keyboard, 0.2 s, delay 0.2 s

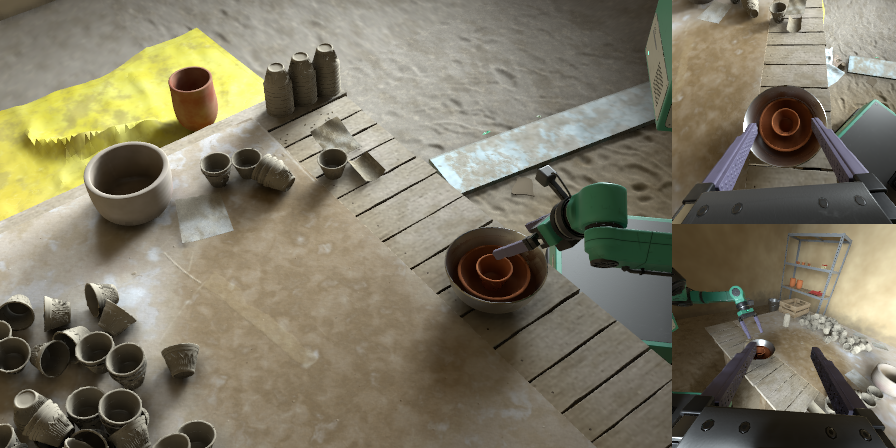R 235 833 1416, -24 25 -94, -97 -6 23, 80. L 270 1085 982, -42 79 45, 73 0 68, 80. Camera 1250, -3 72 69, 100 4 0

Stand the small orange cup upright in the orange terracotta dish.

esc
